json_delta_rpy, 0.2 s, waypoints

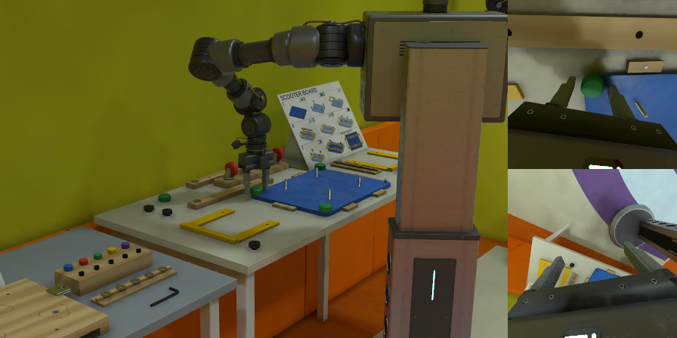R 461 -259 342, 0 0 -100, -100 -5 0, 110. L 337 479 32, 0 0 -100, 65 -76 0, 60. Base. Camera -1859 338 727, 96 7 -28, 7 -100 0

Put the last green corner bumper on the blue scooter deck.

{"right": {"position": {"x": 0.1, "y": -0.1, "z": -0.1}}, "left": {"position": {"x": 0.1, "y": 0.1, "z": 7.8}}}
